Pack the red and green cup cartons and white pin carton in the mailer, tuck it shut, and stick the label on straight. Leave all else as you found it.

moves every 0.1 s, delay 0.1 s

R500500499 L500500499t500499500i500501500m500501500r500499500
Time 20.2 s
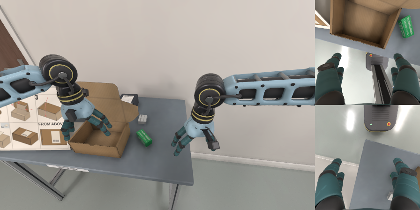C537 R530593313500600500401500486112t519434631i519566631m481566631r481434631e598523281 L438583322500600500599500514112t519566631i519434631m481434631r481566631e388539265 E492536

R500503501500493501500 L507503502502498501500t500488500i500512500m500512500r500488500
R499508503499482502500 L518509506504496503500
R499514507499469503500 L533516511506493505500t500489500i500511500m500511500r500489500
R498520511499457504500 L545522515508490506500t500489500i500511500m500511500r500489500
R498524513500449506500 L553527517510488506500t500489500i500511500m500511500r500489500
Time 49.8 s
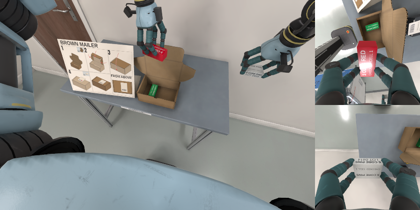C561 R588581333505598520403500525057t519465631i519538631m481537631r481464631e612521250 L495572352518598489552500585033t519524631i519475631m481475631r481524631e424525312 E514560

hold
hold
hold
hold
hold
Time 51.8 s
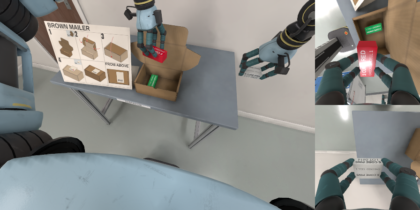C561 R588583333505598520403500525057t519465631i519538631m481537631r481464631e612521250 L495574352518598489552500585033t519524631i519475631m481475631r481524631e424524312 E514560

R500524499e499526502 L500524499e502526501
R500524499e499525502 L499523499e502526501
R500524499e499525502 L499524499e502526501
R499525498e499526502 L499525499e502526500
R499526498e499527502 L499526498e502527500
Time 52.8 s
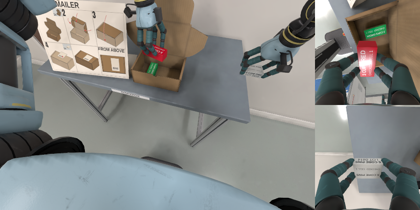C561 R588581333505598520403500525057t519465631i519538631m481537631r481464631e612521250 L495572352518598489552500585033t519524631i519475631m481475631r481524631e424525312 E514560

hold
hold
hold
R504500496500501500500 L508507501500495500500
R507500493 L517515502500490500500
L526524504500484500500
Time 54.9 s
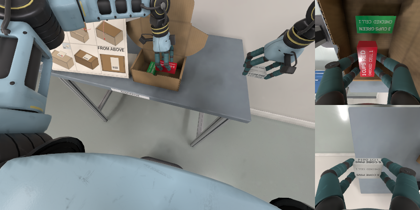C561 R590581332505598520404500527057t519465631i519538631m481537631r481464631e613522248 L508600355520598494527500596033t519524631i519475631m481475631r481524631e433534317 E514560

L499538499
L499530499
L499521499
L499511499
hold
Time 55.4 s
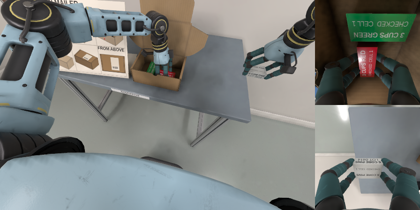C561 R590581332505598520404500527057t519465631i519538631m481537631r481464631e613522249 L508609356520598495527500596033t519524631i519475631m481475631r481524630e433538318 E514560

hold
hold
Lt500507500i500495500m500495500r500505500
hold
Lt500508501i500494501m500494501r500506501
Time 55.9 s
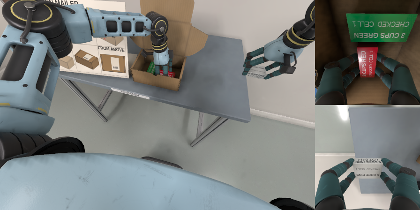C561 R590581332505598520404500527057t519465631i519538631m481537631r481464631e613522249 L508611356520598495527500596040t519528631i519473631m481473630r481527630e434539318 E514560

Lt500508500i500494501m500494501r500506501
L499498498t500503500i500496500r500506500
Lr500503500
Lt500498500m500499500
hold
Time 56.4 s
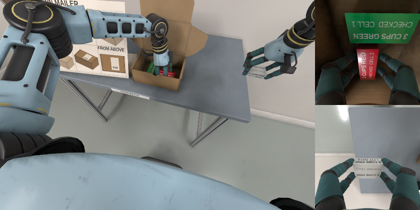C561 R590581332505598520404500527057t519465631i519538631m481537631r481464631e613522248 L508611355520598495527500596050t519533631i519467631m481467631r481533631e433539318 E514560

hold
hold
L499493499
L499488499
L499483499
L500482499
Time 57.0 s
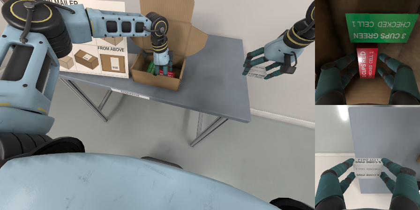C561 R590581332505598520404500527057t519465631i519538631m481537631r481464631e613522248 L508608355520598495527500596049t519533631i519467631m481467631r481533631e433538318 E514560

L505481499
L512482500499500499500
L521486500499500498500
L526491500499500497500
L527496498499500496500e521501501
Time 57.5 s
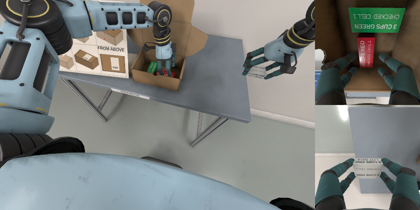C561 R590581332505598520404500527057t519465631i519538631m481537631r481464631e613522248 L512602356521598494527500596049t519533631i519467631m481467631r481533631e438536318 E514560

L525498496
L524499494500500496500
L524499492500500496500
L527499491499500496500
L529499491499500496500m500500499
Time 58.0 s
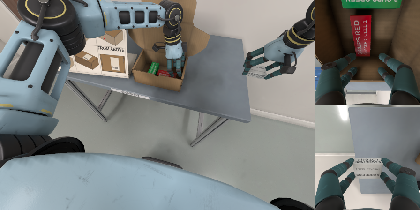C561 R590581332505598520404500527057t519465631i519538631m481537631r481464631e613522248 L523601354526596493527500596049t519533631i519467631m481467631r481533631e445537318 E514560

L530499490499500496500r500499500
L530500490499500496500r500499501
L530500490499500496500r500498501
L531500490500500496500r500499500
L531499490500500496500m500500501
